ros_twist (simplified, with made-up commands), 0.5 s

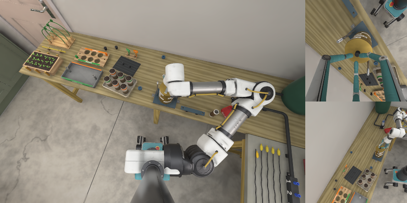R 471 -99 226, 31 -3 -95, -12 99 -7, 23, tips 0 -18 198, 15 9 199, -15 9 199. Base. Camera 74 -6 960, 36 1 -93, 2 -100 0

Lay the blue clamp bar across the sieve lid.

twist: {linear: {x: 0.001, y: 0.001, z: 0.101}, angular: {x: 0.00, y: 0.00, z: 0.00}}
gripper: {position: 0.031}
thumb: {thumb_x: 0.000, thumb_y: -0.005, thumb_z: 0.002}
index: {index_x: 0.002, index_y: 0.000, index_z: 0.000}
middle: {middle_x: -0.002, middle_y: 0.002, middle_z: 0.002}
cmd_vel: {linear: {x: 0.000, y: 0.000}, angular: {z: 0.000}}
